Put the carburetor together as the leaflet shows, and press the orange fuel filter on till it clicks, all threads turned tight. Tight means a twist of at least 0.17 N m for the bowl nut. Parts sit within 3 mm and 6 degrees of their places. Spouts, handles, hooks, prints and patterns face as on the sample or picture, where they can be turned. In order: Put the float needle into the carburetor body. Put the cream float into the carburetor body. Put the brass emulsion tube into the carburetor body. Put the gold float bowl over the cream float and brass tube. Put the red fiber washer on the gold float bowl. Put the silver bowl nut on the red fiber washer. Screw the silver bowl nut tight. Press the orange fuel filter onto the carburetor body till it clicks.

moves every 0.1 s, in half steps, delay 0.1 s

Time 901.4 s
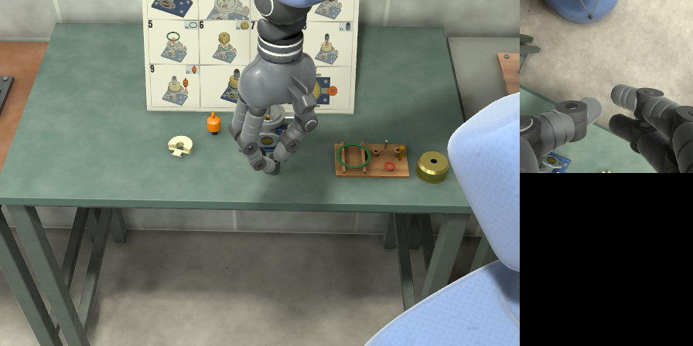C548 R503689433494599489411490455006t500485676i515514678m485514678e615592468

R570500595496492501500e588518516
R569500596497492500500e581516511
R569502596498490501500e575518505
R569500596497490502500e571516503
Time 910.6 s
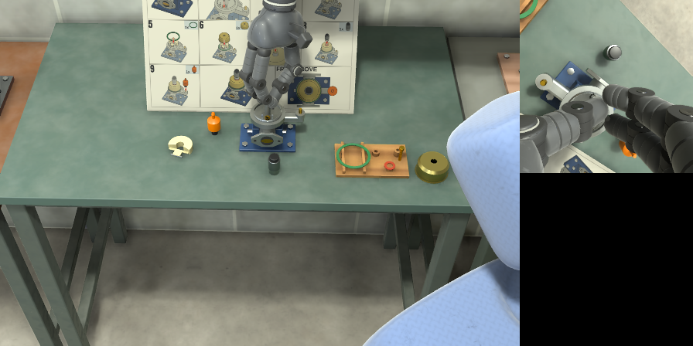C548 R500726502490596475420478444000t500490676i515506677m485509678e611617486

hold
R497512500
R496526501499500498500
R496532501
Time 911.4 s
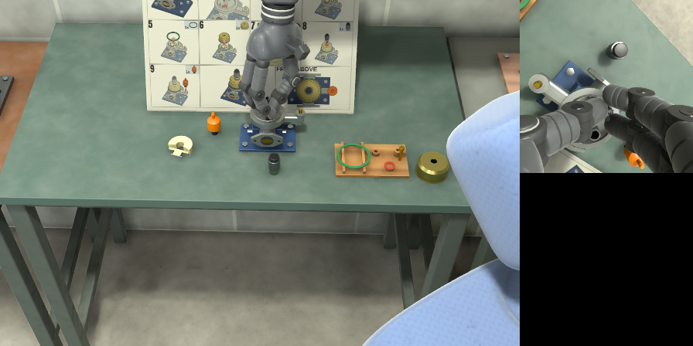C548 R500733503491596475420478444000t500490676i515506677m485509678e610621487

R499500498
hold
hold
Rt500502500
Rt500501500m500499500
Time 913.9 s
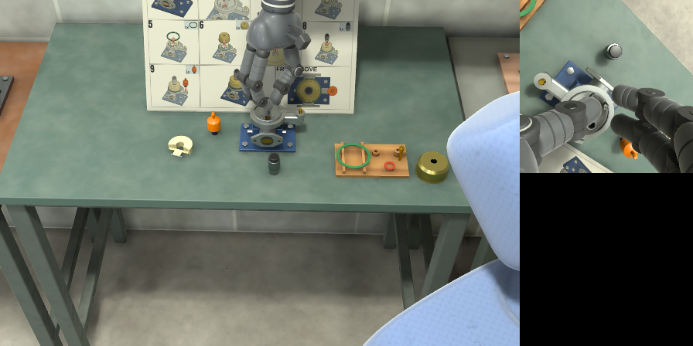C548 R500727503491596475420478444008t500484676i515514678m485515679e610618486

R486502483502510499500t500493500i500507500m500506499
R470508465504520499500t500485500i500515500m500515499
R451514449508534497500t500478500i500523500m500522500e483522510
R438518444509546496500t500481500i500520500m500519500e464522508
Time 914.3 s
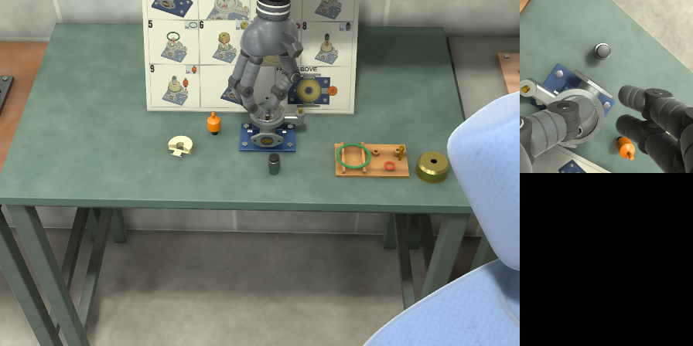C548 R496728499489597478415479452027t500474677i515524678m485524678e610619487

R419524450510558493500e440528506
R413528464511566492500i500505500e417532501
R407530488512568489500m500502500e398532492
R407528508511568487500e386532486
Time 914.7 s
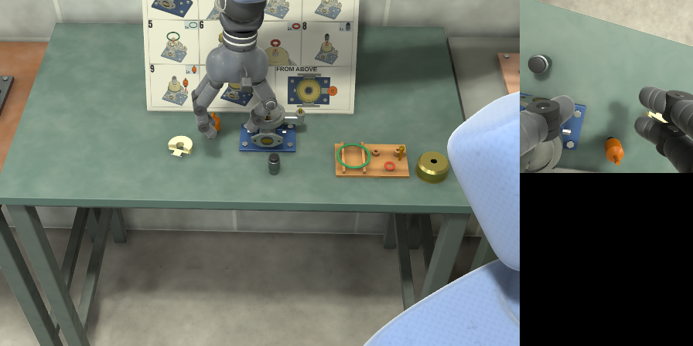C548 R479734491488599490401488491058t500459677i515539678m485539678e598624487

R411530524508568487500e377538480
R416530533506564488500e376536471
R426530534505556489500e382522459
R439528529505546489500e398516457
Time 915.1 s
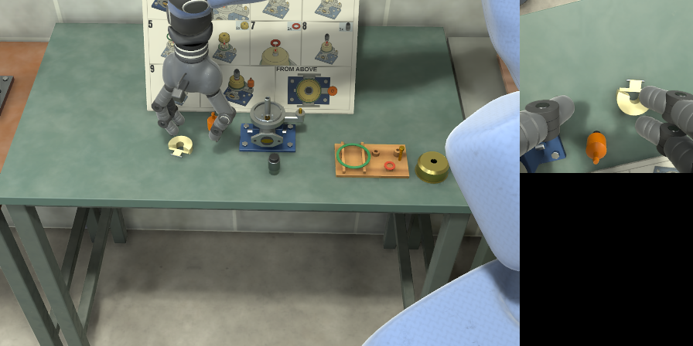C548 R460742497497600498409498541058t500459677i515539678m485539678e568631480

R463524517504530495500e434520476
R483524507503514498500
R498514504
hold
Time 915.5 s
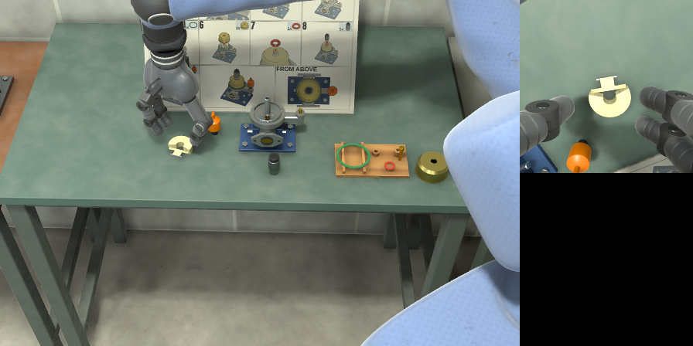C548 R454746500500600500415500553058t500459677i515539678m485539678e559634477

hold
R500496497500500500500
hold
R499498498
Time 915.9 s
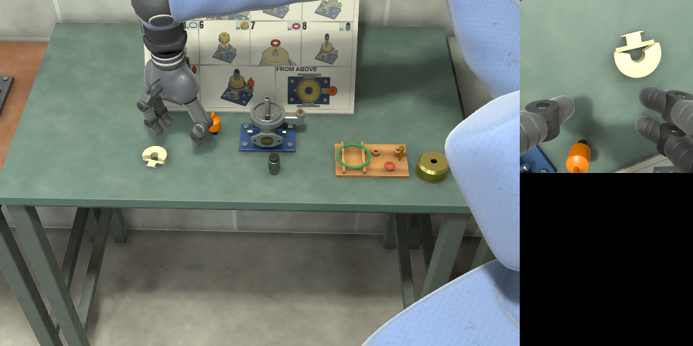C548 R455746500500600500415500553058t500459677i515539678m485539678e559634477

R498498497
R485498489500498500500
R467498482500494500500
R453498472500492500500
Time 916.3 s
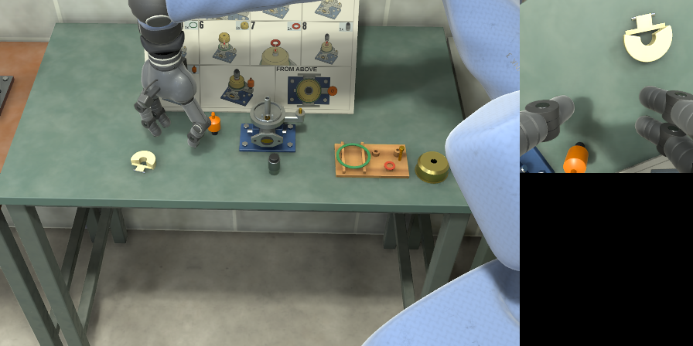C548 R452746499500600500415500552058t500459677i515539678m485539678e558634476

R449498470500492500500
R458498476501494502500
R471498484501496502500e466504480
R487498492
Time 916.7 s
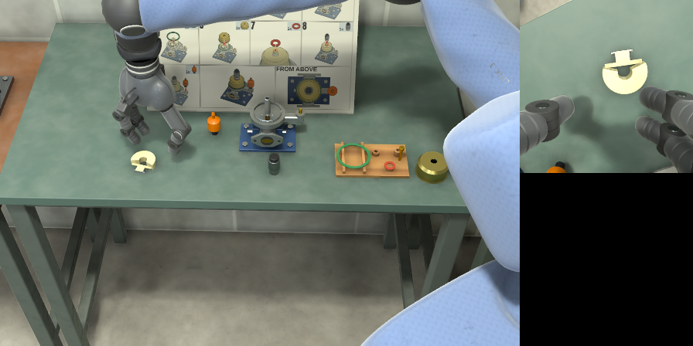C548 R443747495500600500412500548058t500459677i515539678m485539678e549636472

R497496495
hold
hold
hold
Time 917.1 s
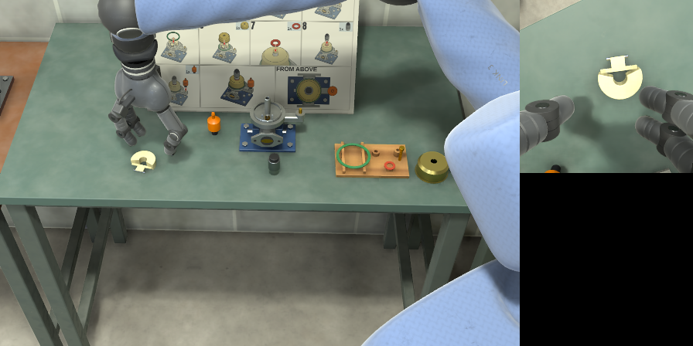C548 R442746494499600500412500548058t500459677i515539678m485539678e547635470

hold
R502498499
R503498500
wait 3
R482502486502502499500
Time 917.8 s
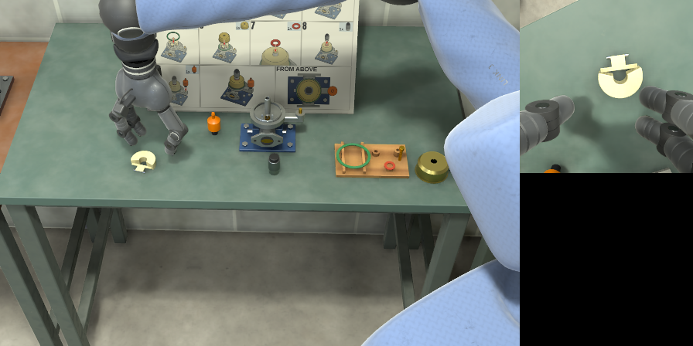C548 R442746494499600500412500547058t500459677i515539678m485539678e547635470

R468510476502504499500
R468526476500504497500
R483540487
R494538495
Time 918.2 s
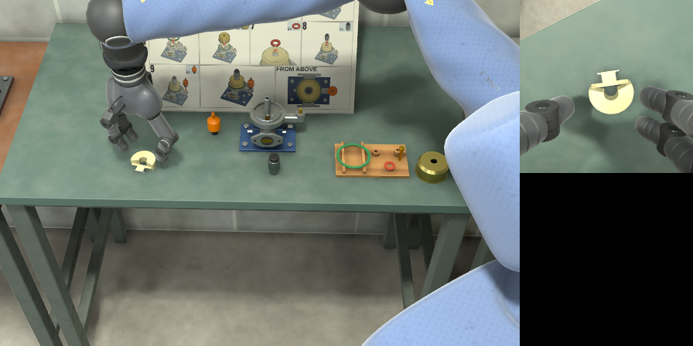C548 R437749491500600500413500549058t500459677i515539678m485539678e542638467

R502526499
R502510499501500502500
hold
R500496497
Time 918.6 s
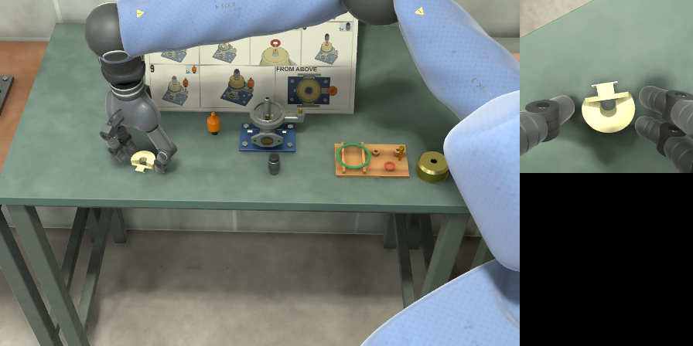C548 R437756491501600500413501550058t500459677i515539678m485539678e540643468

hold
R502498499t500504500i500496500m500496500
Rt500505500i500495500m500495500
Rt500505500i500495500
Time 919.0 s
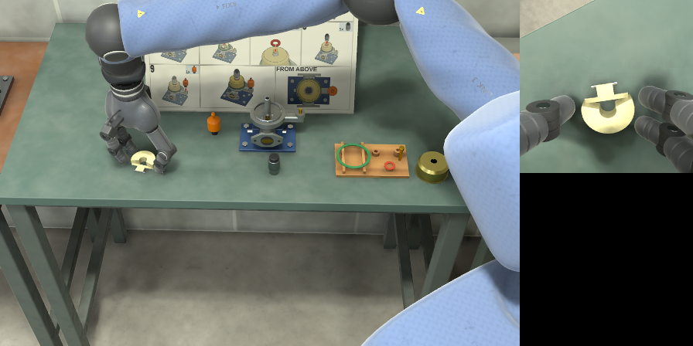C548 R437756491500600500413500550053t500461677i515537678m485537678e541643468

Rt500505500i500495500m500495500
Rt500505500i500495500m500495500
Ri500498500m500498500
Rt500506499i500496499m500496499
Rt500507498i500495499m500495499
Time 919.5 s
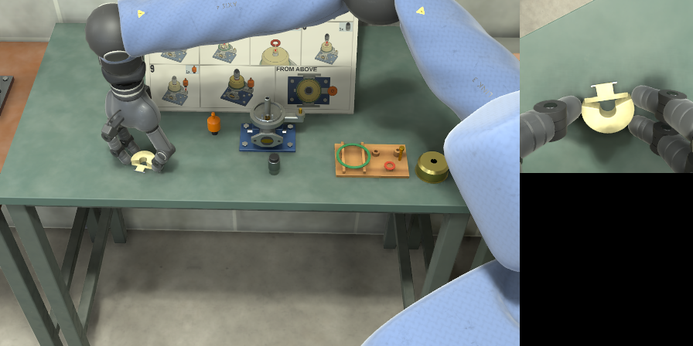C548 R437756491500600500413500550044t500466677i515532678m485533678e541643468

R502494499t500507498i500494499m500494499
R504474499i500494499m500494499
R511450502e508472494
R539436509500496500500e536454506
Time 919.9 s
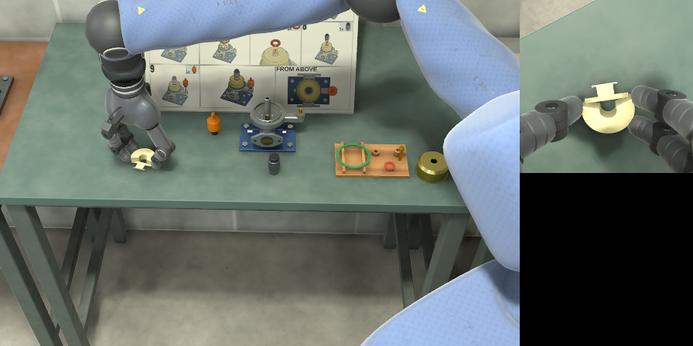C548 R437753491500600500413500550042t500467676i515532678m485532678e541642468

R570438516500492500500e565450525
R594444524500488500500e587450536
R601452528500488500500e593456537
R603456527499488498500e595460533
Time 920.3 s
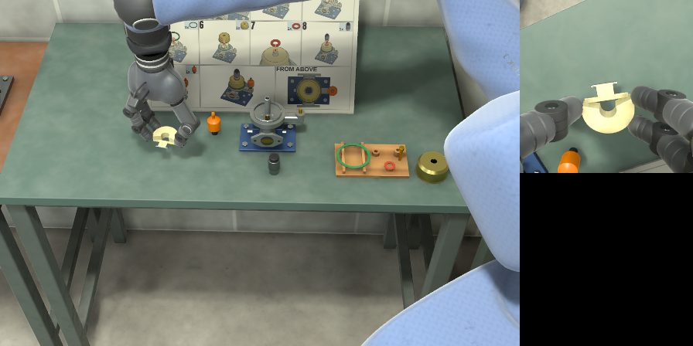C548 R454740496500600501410499543042t500467676i515531678m485532678e559628474

R600456527499486498500e591462528
R600456527499486498500e591464524
R600456527499488498500e592464518
R600456527499488498500e590466512
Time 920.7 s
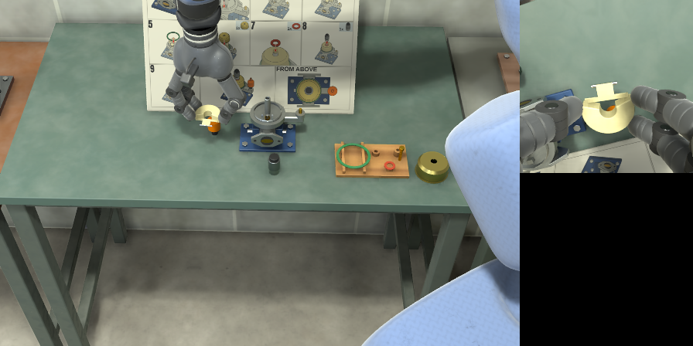C548 R473732501500600501406499535042t500467676i515531678m485532678e575621479

R600458527499488498500e587468509
R594462524499488498500e581472506
R581470521499490498500e567478504
R554492513499494498500
